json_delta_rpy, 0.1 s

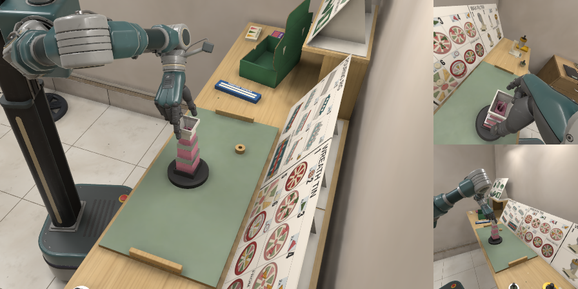R 461 -236 209, 31 -12 -94, -33 -94 1, 60, tips 15 -4 124, 14 98 126, 7 44 74, -10 40 64, -21 39 57. Base. Camera 543 -1042 891, 0 73 -68, 100 3 3

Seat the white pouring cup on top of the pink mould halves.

{"arm": {"position": {"x": -0.8, "y": 0.4, "z": 2.2}, "ring": {"ring_x": 0.0, "ring_y": -0.1, "ring_z": 1.2}, "little": {"little_x": -0.6, "little_y": -0.1, "little_z": 1.3}}}
